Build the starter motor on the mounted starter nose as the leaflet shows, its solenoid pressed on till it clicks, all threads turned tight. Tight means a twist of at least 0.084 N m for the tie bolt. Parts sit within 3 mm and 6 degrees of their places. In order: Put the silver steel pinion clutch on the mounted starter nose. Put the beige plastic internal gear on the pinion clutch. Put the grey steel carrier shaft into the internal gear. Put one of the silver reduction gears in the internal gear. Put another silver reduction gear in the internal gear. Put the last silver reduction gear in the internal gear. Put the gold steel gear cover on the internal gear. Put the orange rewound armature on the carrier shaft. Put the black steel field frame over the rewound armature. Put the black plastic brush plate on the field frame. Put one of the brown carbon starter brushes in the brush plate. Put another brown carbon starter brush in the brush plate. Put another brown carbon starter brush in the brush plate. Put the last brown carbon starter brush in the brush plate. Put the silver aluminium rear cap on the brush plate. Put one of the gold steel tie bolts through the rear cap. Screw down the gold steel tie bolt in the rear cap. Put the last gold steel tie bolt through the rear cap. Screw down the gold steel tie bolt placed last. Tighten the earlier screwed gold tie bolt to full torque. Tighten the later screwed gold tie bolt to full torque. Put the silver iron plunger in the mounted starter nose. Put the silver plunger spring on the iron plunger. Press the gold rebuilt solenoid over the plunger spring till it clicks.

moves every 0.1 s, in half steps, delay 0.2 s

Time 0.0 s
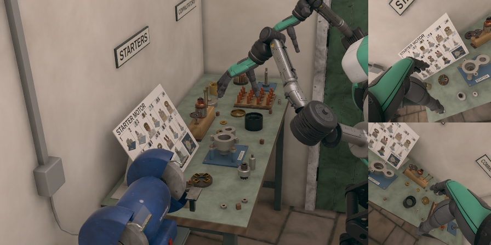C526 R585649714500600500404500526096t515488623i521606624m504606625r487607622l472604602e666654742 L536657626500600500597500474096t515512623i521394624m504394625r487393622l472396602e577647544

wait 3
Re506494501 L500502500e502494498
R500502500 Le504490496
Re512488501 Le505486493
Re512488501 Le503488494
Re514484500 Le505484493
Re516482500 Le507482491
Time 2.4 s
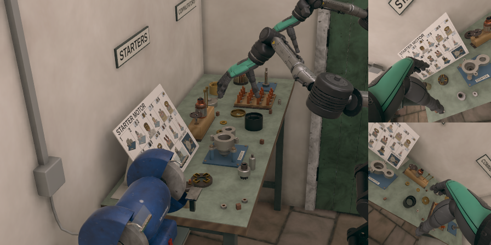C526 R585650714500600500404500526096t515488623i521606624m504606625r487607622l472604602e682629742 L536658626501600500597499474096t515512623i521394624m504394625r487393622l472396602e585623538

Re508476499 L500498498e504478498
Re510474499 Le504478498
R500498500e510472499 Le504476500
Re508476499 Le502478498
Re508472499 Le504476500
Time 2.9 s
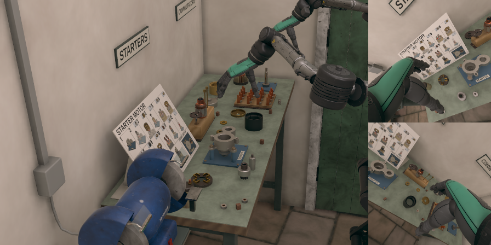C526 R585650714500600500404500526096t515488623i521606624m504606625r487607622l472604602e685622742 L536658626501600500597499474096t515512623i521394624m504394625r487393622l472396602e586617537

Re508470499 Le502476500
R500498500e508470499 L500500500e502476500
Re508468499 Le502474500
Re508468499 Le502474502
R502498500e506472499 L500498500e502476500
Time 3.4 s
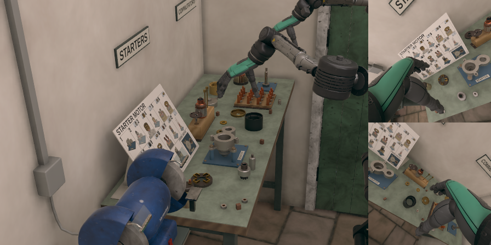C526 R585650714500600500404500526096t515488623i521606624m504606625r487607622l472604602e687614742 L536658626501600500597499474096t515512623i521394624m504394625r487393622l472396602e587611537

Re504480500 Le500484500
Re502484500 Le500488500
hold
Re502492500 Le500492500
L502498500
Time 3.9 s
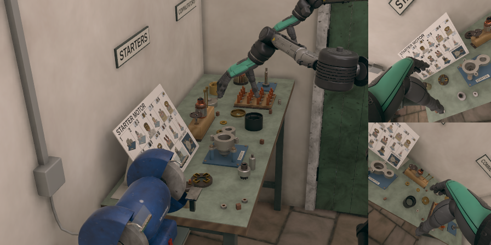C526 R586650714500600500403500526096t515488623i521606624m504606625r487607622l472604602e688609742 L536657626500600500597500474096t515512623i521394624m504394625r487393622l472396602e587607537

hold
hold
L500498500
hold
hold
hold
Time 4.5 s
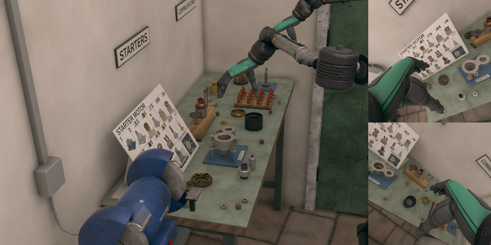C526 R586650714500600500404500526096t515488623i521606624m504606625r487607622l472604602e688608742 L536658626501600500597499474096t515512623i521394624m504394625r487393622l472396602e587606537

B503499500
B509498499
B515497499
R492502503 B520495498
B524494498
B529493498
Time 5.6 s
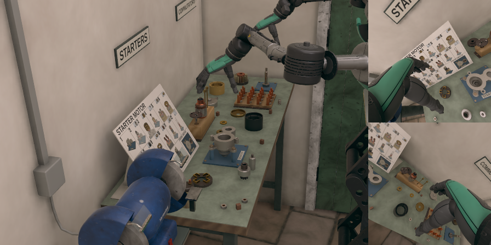C526 R566649727500600500404500527096t515488623i521606624m504606625r487607622l472604602e668608753 L516657639500600500596500473096t515512623i521394624m504394625r487393622l472396602e565606550

B542490496
B542490496
B541490497
B539490497
B536491497
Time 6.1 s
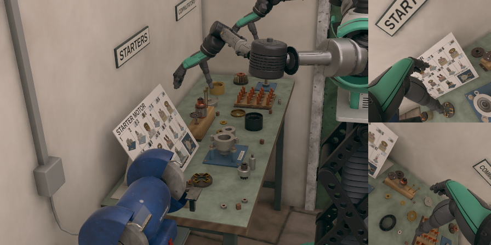C526 R547650739500600500404500529096t515488623i521606624m504606625r487607622l472604602e650608764 L496658652501600500596499471096t515512623i521394624m504394625r487393622l472396602e544606562

B533492497
B530493498
B526494498
B521495498
B515496498
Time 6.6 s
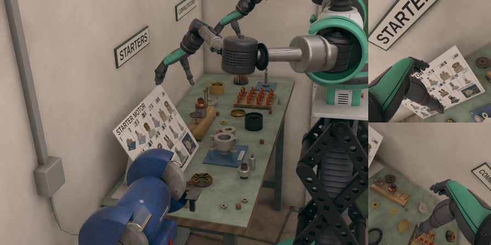C526 R533650749500600500405500530096t515488623i521606624m504606625r487607622l472604602e636608773 L481658663501600500595499470096t515512623i521394624m504394625r487393622l472396602e529606572

B510498499
hold
hold
hold
hold
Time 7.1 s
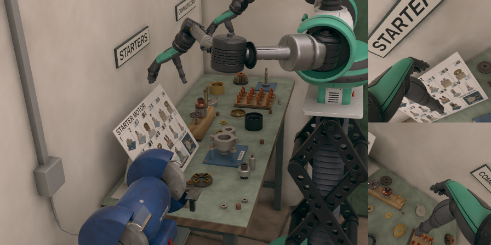C526 R529650752500600500405500530096t515488623i521606624m504606625r487607622l472604602e633608775 L477658665501600500595499470096t515512623i521394624m504394625r487393622l472396602e524606575

hold
hold
hold
R500500496498500500500
R499500488492502501500
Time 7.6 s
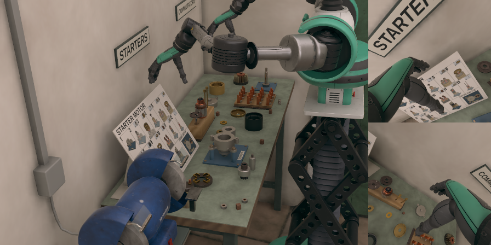C526 R529650752500600500405500530096t515488623i521606624m504606625r487607622l472604602e633608775 L477658665501600500595499470096t515512623i521394624m504394625r487393622l472396602e524606575

R496502480486504501500
R493506473478506502500
R492506463472508503500
R489504455464510504500
R488502447458512504500
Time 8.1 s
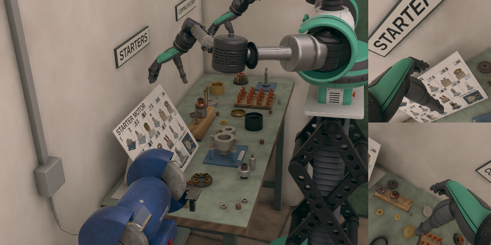C526 R528651745498599485406503534096t515488623i521606624m504606625r487607622l472604602e632608775 L477657665501600500595499470096t515512623i521394624m504394625r487393622l472396602e524606575

R488502441452514503500e494512503
R487496435444518502500e494516503
R485490433438522499500e494514503
R483482433431526497500e494512503
R481476436425530494500e494514503
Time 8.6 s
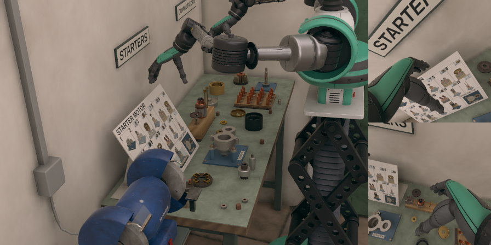C526 R524649728491581443412520543096t515488623i521606624m504606625r487607622l472604602e631611775 L477657665500600500595499470096t515512623i521394624m504394625r487393622l472396602e524606575

R478468442419532491500e496518500 Le498502500
R475460450412536485500e496518500 Le498500500
R472456463408540482500e498518498
R467454477403542476500e498518498
R465454494399544473500e498522498
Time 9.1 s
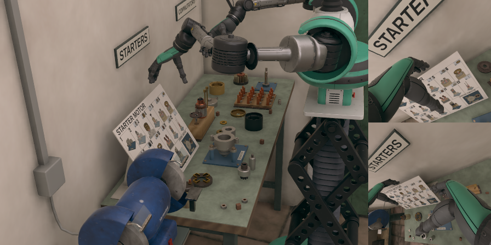C526 R517638712471523407430561537096t515488623i521606624m504606625r487607622l472604602e629615775 L477657665500600500595500470096t515512623i521394624m504394625r487393622l472396602e524606575

R461456514394546469500e500524498
R459468533390546466500e500524498
R459478549385548462500e502524498
R464488558383546458500e506528497
R472500557378542455500e504530496
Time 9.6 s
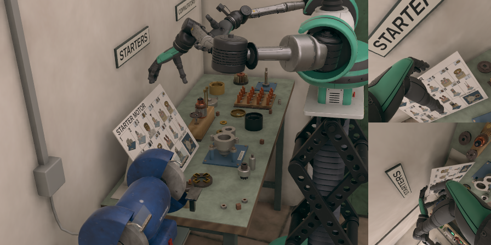C526 R505626718431456442459589481096t515488623i521606624m504606625r487607622l472604602e629621775 L477657665501600500595499470096t515512623i521394624m504394625r487393622l472396602e524606575

R479508551374536453500
R488512534370530454500
R498514514366520454500
R508508497363512456500
R515502486361506457500e507540489
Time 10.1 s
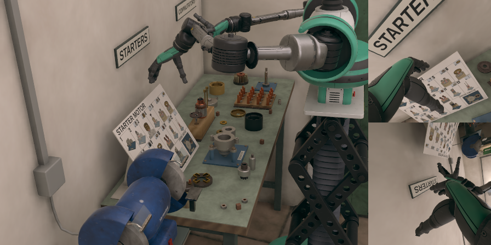C526 R499629732406472519472534410096t515488623i521606624m504606625r487607622l472604602e630630774 L477657665501600500595499470096t515512623i521394624m504394625r487393622l472396602e524606575

R522498480361504459500e513538489
R528496479363502460500e519540486
R531494487367504462500
R531494505375508463500
R526502531389516462500
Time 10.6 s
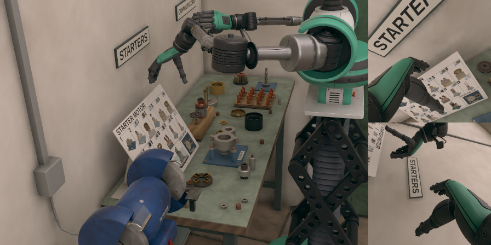C526 R505631728409540515460434436096t515488623i521606624m504606625r487607622l472604602e635640771 L477657665501600500595499470096t515512623i521394624m504394625r487393622l472396602e524606575

R521518562409528459500e529524485
R520538590439536456500e525522485
R523554602469534451500e517514490
R529560599490528447500e510506497
R537558586502518447500e504502498
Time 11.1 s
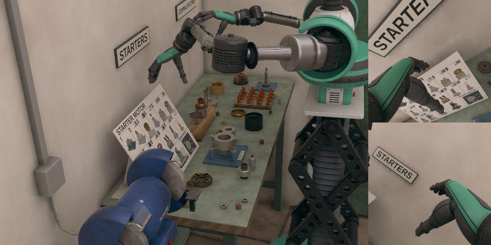C526 R513640744433574495426433504096t515488623i521606624m504606625r487607622l472604602e642645767 L477657665501600500595499470096t515512623i521394624m504394625r487393622l472396602e524606575

R546554570507508451500e502498500
R550546555509498453500e502496502
R553538543509492457500e498496502
R552526533506488461500e496496502
R549522523504486465500e498494504
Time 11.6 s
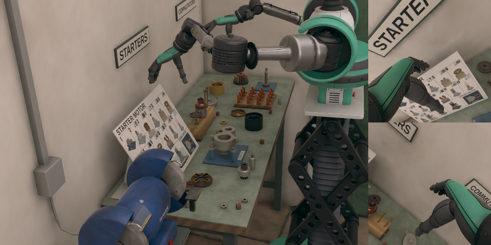C526 R526654762470595502405470506096t515488623i521606624m504606625r487607622l472604602e643646767 L477657665501600500595499470096t515512623i521394624m504394625r487393622l472396602e524606575

R544516517503484472500e500494504
R541512512502484478500e502494502
R537508506500486480500e500496502
R529504505498488484500e498496502
R521502504499490488500e498498502
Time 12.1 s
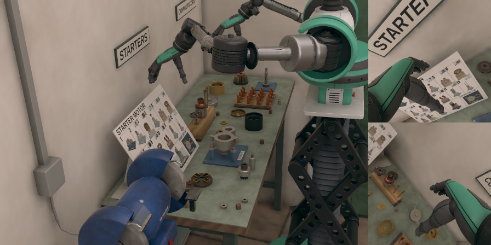C526 R539659766494600501400494492096t515488623i521606624m504606625r487607622l472604602e643645767 L477657665501600500595499470096t515512623i521394624m504394625r487393622l472396602e524606575

R514500502499492494500
R508500501500496496500
hold
hold
hold
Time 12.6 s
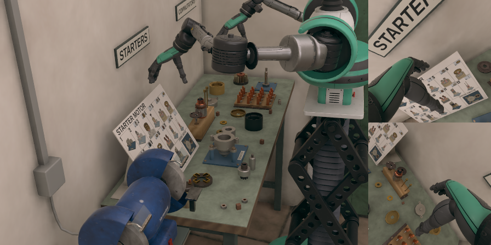C526 R543659767500600500401500486096t515488623i521606624m504606625r487607622l472604602e643645767 L477657665501600500595499470096t515512623i521394624m504394625r487393622l472396602e524606575

hold
Li501500500m501500500r500516501l500505502
Li502500500r500544493l502529507
Lm502500500r502563465l506558492
Li502500500r503549448l507559464
Lr502521456l505534455
Lr501504480l501508465
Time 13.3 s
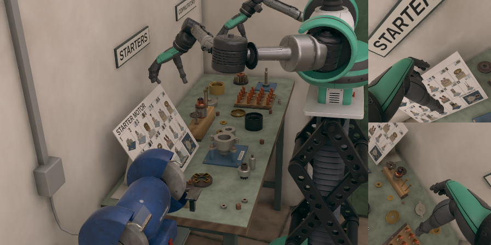C526 R543659767500600500401500487096t515488623i521606624m504606625r487607622l472604602e643645767 L477657665501600500595499470096t515512623i523394624m506394625r488450602l475441604e524606575

Ll500500488
Lt500499500i500504501m500502500r500500496l500500495
L512504501500508500500t500493501i500510501m500507500
L528510503500516500500t500489501i500514501m500512500r500499496
L545516505500526500500t500486501i500512500m500512500
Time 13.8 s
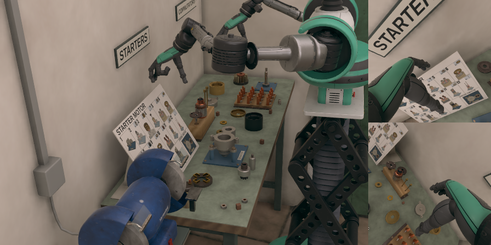C526 R543659767500600500401500487096t515488623i521606624m504606625r487607622l472604602e643645767 L477657665500600500595499469096t515511623i524397625m506395625r490460569l478461561e524606574

L557520506500534500500t500487500i500511500m500512500
R500498500 L563524503500538500500t500488500i500511500m500512500
L562526501500538500500t500486500i500511500m500512500e511508469
L560526498500538498500t500486500i500511500m500512500e513506468
L558526494500538498500t500489500i500505500m500512500e514510466
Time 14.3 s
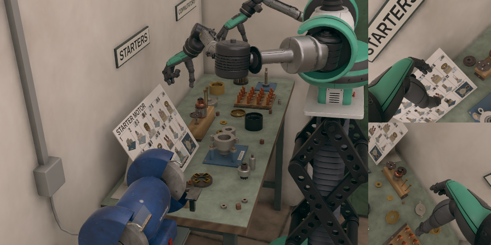C526 R543659767500600500401500487096t515488623i521606624m504606625r487607622l472604602e642644767 L491663666500600500583500444062t515492624i524417626m506414625r490460566l478461560e527609567

L557528490500538498500t500498500i500505500m500505500e515512468
L555528490502538500500t500498500i500503500m500505500
L553528486502540500500m500501500l501500499
L550528483500540500500t501485497i499508498m500508498r500500498l501500498
L548530481500538500500t500498500i500501500m500501500r500501500l501500500
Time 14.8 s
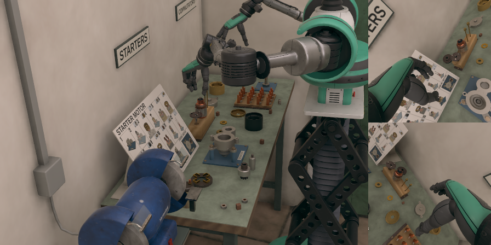C526 R543659767500600500401500487096t515488623i521606624m504606625r487607622l472604602e642644767 L506670664500600500559500419040t515481624i524427626m506426625r490460566l478461560e531612559

L548530479500538498500r500500501
L546532475500538498500r500500501l500500501
L543532471500538500500
L541534467500538500500
L541534465500540500500
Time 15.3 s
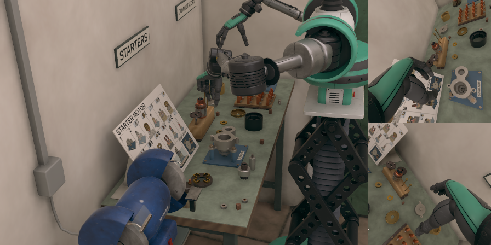C526 R543659767500600500401500487096t515488623i521606624m504606625r487607622l472604602e642644767 L519678659500600500527500404035t515478624i524428626m506428625r490460566l479461560e536616551

L538536462500540498500
L536538460500538498500
L534538458500538500500e520504480
L533540454500540500500
L529542451500540500500
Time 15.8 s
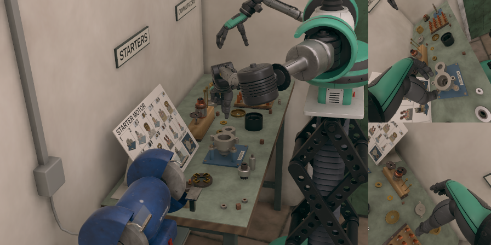C526 R543659767500600500401500487096t515488623i521606624m504606625r487607622l472604602e642644767 L529688649501600500491500400035t515479624i524428626m506428625r490460566l479461560e542619545

L529548449500540500500
L528554445498538500500
L526558443498538500500
L522568443500538500500
L519578448500534500500
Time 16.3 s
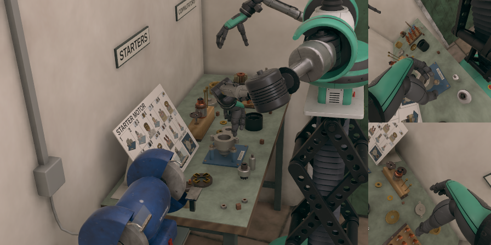C526 R543659767500600500401500487096t515488623i521606624m504606625r487607622l472604602e642644767 L537700635501600500457500410035t515479624i524428626m506428625r490460566l479461560e547622540

L512574464500522500500
L504558483500510500500
L500532496
L500512498
hold
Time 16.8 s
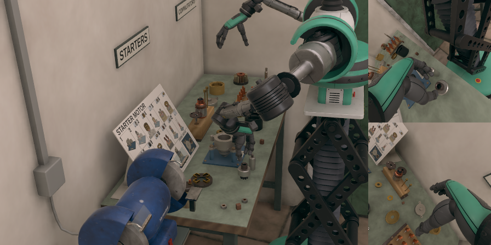C526 R543659767500600500401500487096t515488623i521606624m504606625r487607622l472604602e642644767 L541718626501600500439501420035t515479624i524428626m506428625r490460566l479461560e547627542

hold
L500518500
L500536500e487510513
L500536500e486508516
L500524498
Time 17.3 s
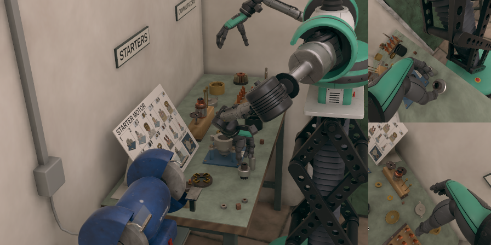C526 R543659767500600500401500487096t515488623i521606624m504606625r487607622l472604602e642644767 L541721626501600500439501420035t515479624i524428626m506428625r490460566l479461560e546628543

L502512498
hold
L500500500
hold
Lt500496500i500503500m500503500
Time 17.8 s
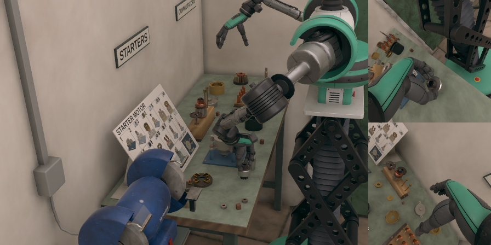C526 R543659767500600500401500487096t515488623i521606624m504606625r487607622l472604602e643644767 L541725626501600500439501420035t515479624i524428626m506428625r490460566l479461560e545629544

Lt500491500i500509500m500508500
Lt500487500i500513500m500512500
Lt500491500i500509500m500509500
Lt500495499i499503499m500502499r500500499l500500499
Lt501488496i499504498m500504497r500500497l500500498
Lt502480492i498508496m500508495l501500497
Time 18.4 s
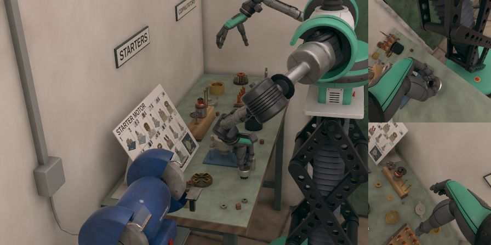C526 R543659767500600500401500487096t515488623i521606624m504606625r487607622l472604602e643644767 L541725626501600500439501420017t515470625i524438626m506437626r490460566l479461560e545629544

Lr500500497
L500498502t502481493i498511496m500511496r500500497l501499497
Lr500500497
Lr500500497l500500498
Lr500500497l500500498
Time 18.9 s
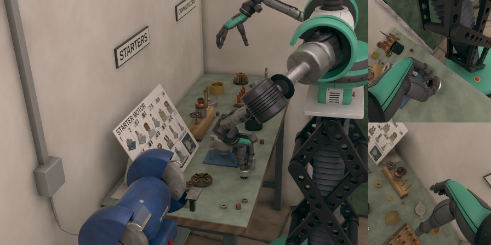C526 R542659767500600500401500487096t515488623i521606624m504606625r487607622l472604602e643644767 L541726626501600500439501420015t515467624i523438625m506437625r490460562l479461556e545629544

hold
Li499510497r500499497l500499498
hold
hold
L500496498t501481494r499499499l500499499
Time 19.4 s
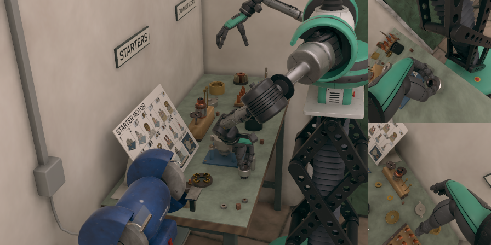C526 R543659767500600500401500487096t515488623i521606624m504606625r487607622l472604602e643644767 L541726626501600500439501420015t516468624i524438625m507437625r490460558l479460553e545629544

hold
hold
Lr500498499l500499499
hold
L500486502
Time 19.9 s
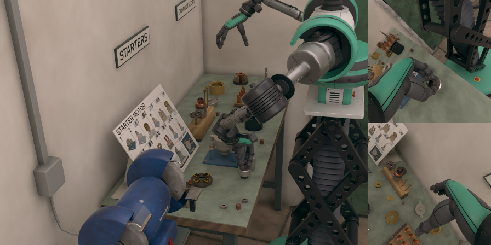C526 R543659767500600500401500487096t515488623i521606624m504606625r487607622l472604602e643644767 L541725626501600500439501420015t515468624i524439625m507437625r490458557l478459552e545629544

L500464502
L497438508
L494414519
L486408538
L478418557
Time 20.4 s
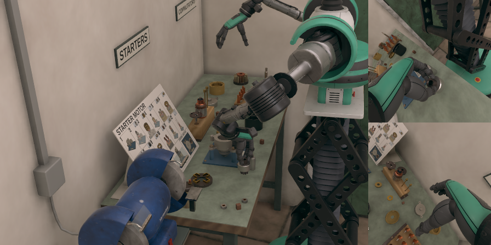C526 R542659767500600500401500487096t515488623i521606624m504606625r487607622l472604602e642644767 L540716627501600500439501420015t515468624i524439625m507437625r490457556l478458551e547625541

L470434574500502500500e452486543
L465448584e442488561
L462464593
L462478595
L467494586
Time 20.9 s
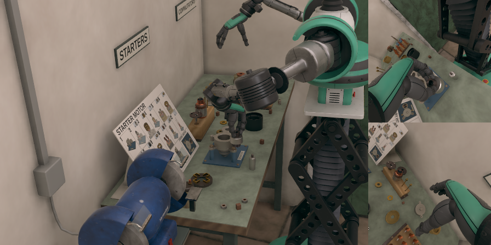C526 R542659767500600500401500487096t515488623i521606624m504606625r487607622l472604602e642644767 L533698644501600500439500421015t515468624i524439625m507437625r490457556l478458551e535622554

L473510569502498502500
L483524544
L492532517
L498528500e497508510
L500514496
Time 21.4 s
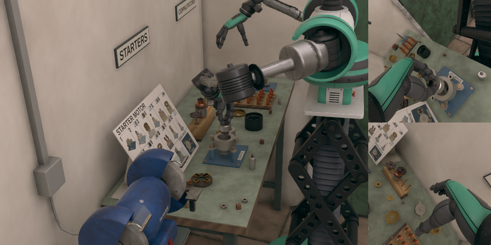C526 R542659767500600500401500487096t515488623i521606624m504606625r487607622l472604602e642644767 L526700662501600500439500421015t515468624i524439625m507437625r490457556l478458551e527626568

L500502500t503480493m499511495
hold
L502498500
L502506498
L500520498500500502500
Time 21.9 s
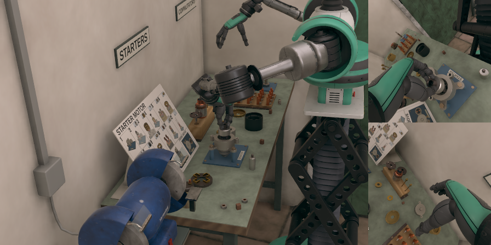C526 R543659767500600500401500487096t515488623i521606624m504606625r487607622l472604602e643644767 L526704662500600500439500421015t516468624i524439625m506438625r490457556l478458551e527626569

L500534498
L500538500
L502534500
L500526500
L500516500
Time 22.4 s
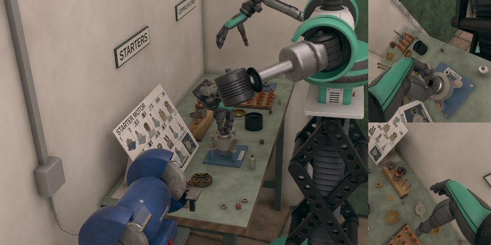C526 R542659767500600500401500487096t515488623i521606624m504606625r487607622l472604602e643644767 L526711662500600500439500421014t516468624i524439625m506438625r490457556l478458551e527630570

L500506500
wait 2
L502500500t501490497i499505499m500505498
Lt501500500i500501500m500501500
Lt500501500i500499500m500499500
L500500498t500501500i500498500m500498500
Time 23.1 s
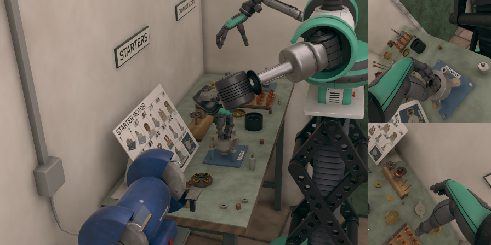C526 R542659767500600500401500487096t515488623i521606624m504606625r487607622l472604602e642644767 L526714662499600501439500421016t516469624i524438625m506438625r490457556l478458551e527632570

Lt500501500i500497500m500497500
Lt500503500i500497500m500497500
Li500497500m500497500
Lt500504500i500497500m500496500
Lt500504500i500497500
Lt500504500
